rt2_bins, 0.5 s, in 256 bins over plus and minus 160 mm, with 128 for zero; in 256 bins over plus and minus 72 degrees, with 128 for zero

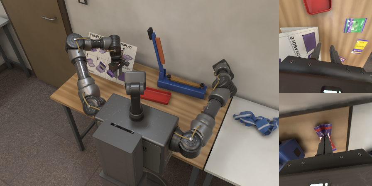R 690 -291 21, 0 0 -100, 4 -100 0, 2. L 482 380 132, 0 0 -100, -96 30 0, 30. Base. Camera -542 -348 1244, 61 34 -72, 46 -89 -3

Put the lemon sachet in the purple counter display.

0 127 129 191 128 128 162 248 128 128 128 128 128 128 185 128 128 128
